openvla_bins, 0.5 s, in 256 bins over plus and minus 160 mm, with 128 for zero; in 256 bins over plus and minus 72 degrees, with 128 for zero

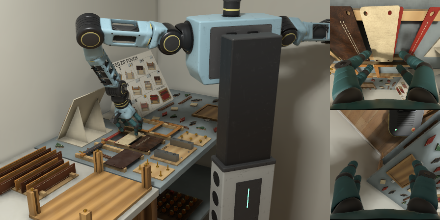R 424 -131 1882, 0 94 35, -95 11 -29, 112, tips 19 -66 131, 19 66 131, -19 66 131, -19 -66 131. L -147 78 1723, 21 74 64, -86 -18 48, 59, tips 19 37 131, 19 -38 131, -19 -36 131, -19 36 131. Base. Camera 739, 0 -94 -35

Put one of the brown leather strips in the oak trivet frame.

128 128 128 128 128 128 255 128 128 128 128 128 128 128 128 128 128 128 128 118 133 114 123 109 123 78 128 118 128 128 138 128 128 138 128 128 118 128 128 128 128
